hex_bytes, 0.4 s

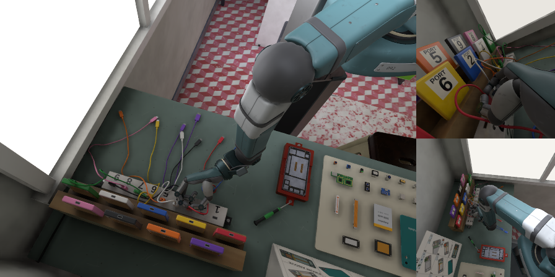R -1 741 148, -28 33 -90, -95 0 30, 0, tips 18 37 105, 19 56 107, 6 44 70. Base. Camera 1599, 7 89 45, 100 -7 0

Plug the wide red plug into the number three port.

8057FF7EC800800800F048047F48067FC8298088017FC80F800800800
